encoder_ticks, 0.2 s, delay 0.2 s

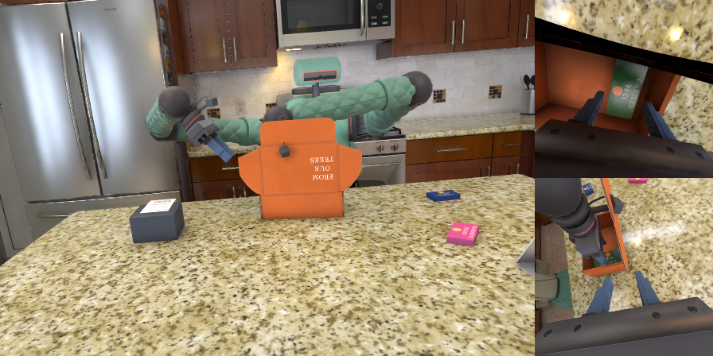R joints 104 47 -89 77 131 -81 -57, 901 -259 1112, -1 65 -76, 100 0 -1, 40. L joints 111 12 -106 81 -68 82 -115, 832 -116 984, 0 0 -100, 1 -100 0, 68. Torso joints 517. Base. Camera 1951 -3 1307, -96 -14 -24, -12 99 -8
3236,2580,1031,2928,3542,1125,1396,40,3312,2188,846,2972,1269,2986,745,68,517,0,0,2048

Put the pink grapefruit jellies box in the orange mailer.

3236,2578,1031,2926,3542,1124,1396,40,3344,2274,851,3025,1279,3014,714,68,517,0,0,2048
